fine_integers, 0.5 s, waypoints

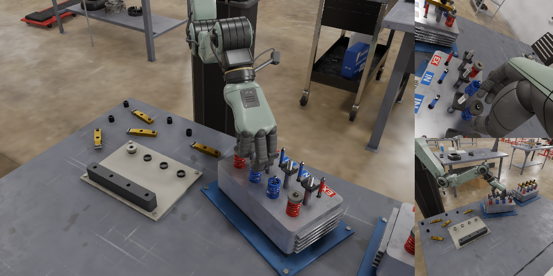R 553 439 175, 0 0 -100, 71 71 1, 35, tips 19 29 149, 31 84 150, 8 83 150, -13 48 80. Base. Camera 1146 661 703, -69 -40 -61, -50 87 -1
55306,43898,17490,12036,28986,90,3524,1914,2903,14883,3131,8373,15036,842,8301,14966,-1339,4814,7954,0,0,0

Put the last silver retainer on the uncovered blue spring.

54794,34350,17736,13297,28455,104,3524,1950,2842,14881,3128,8339,15034,837,8228,14961,-1341,4804,7972,0,0,0
